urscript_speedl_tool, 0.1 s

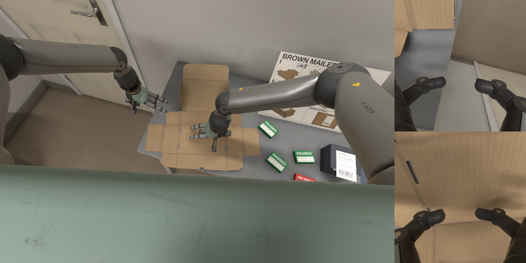R 80 796 343, 0 98 19, -100 -1 7, 42, tips 0 -31 131, 23 103 129, 0 29 131, -23 103 129. L -248 747 471, 2 99 10, -99 1 10, 40, tips 0 30 129, 23 -103 129, 0 -28 131, -23 -103 129. Base. Head 3 66. Camera 822, 0 91 41, 100 0 0

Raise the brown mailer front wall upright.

speedl(in_tool([-0.005, -0.007, 0.097, 0.00, 0.00, 0.00]), a=5) # right
rq_move(172) # right
set_thumb([0.000, -0.001, -0.011]) # right
set_index([0.000, 0.000, 0.000]) # right
set_middle([0.000, 0.000, 0.000]) # right
set_ring([0.000, 0.000, 0.000]) # right
speedl(in_tool([0.228, -0.097, -0.058, 0.02, -0.05, -0.83]), a=5) # left
rq_move(175) # left
set_thumb([0.000, 0.000, 0.000]) # left
set_index([0.000, 0.000, 0.000]) # left
set_middle([0.000, 0.000, 0.000]) # left
set_ring([0.000, 0.000, 0.000]) # left
set_base([0.000, 0.000, 0.00])
set_head([0.00, 0.00])
